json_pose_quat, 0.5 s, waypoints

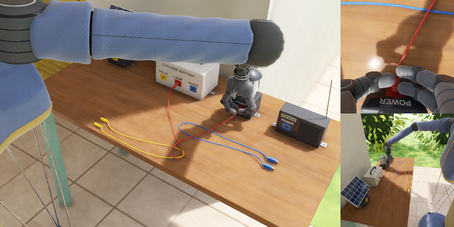R 832 -433 44, 9 1 -100, -9 100 0, 2, tips 0 -15 160, 15 7 163, -15 12 161. Base. Camera -352 -987 1068, 62 47 -63, 61 -79 2
{"arm": {"position": [0.832, -0.433, 0.044], "rotation": [0.043, -0.046, 0.998, 0.003], "gripper": 0.002, "thumb": [0.000, -0.015, 0.160], "index": [0.015, 0.007, 0.163], "middle": [-0.015, 0.012, 0.161]}, "base": [0.000, 0.000, 0.000]}

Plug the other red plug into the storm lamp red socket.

{"arm": {"position": [0.847, -0.434, 0.045], "rotation": [0.045, -0.066, 0.997, 0.002], "gripper": 0.000, "thumb": [0.000, 0.012, 0.139], "index": [0.015, -0.017, 0.145], "middle": [-0.015, -0.012, 0.146]}}
